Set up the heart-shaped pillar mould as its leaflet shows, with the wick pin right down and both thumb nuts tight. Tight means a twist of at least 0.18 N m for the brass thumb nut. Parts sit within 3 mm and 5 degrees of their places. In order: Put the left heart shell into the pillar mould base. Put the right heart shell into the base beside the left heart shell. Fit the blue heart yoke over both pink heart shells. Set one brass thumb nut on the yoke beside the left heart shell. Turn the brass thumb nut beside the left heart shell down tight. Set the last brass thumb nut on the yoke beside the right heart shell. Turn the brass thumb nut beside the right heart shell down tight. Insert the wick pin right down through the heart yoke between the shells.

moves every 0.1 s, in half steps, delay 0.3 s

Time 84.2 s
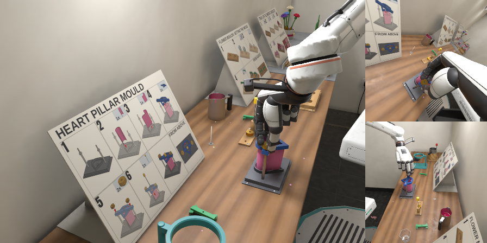C527 R552607427499600501513499599013t515547675i535580678m508583678r486559581l469559573e632504447

R498500501498578500500
R498500501498580500500
R500500500498582500500t512527490i496487495m500478489
R503500497496580499500t506526491i497490496m500478490
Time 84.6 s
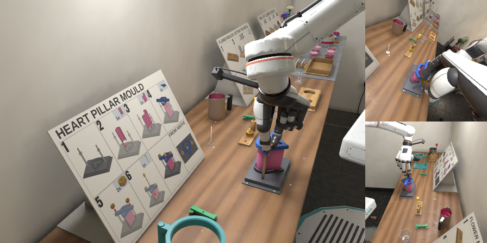C527 R551607428499600502566499575013t518548675i534580677m508585679r486561579l469560572e620512446

R503500495496578501500t498519493m499476489
R500500492498578501500t493516494m499478491
R498500489498564501500
R500500490496530501500
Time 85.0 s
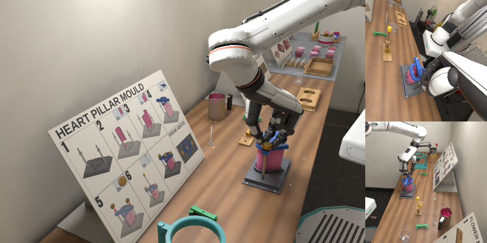C527 R551607429500600502597499524000t533560672i533574675m509587680r485561580l469560572e613517451

Rt492509496
R497500487
hold
hold
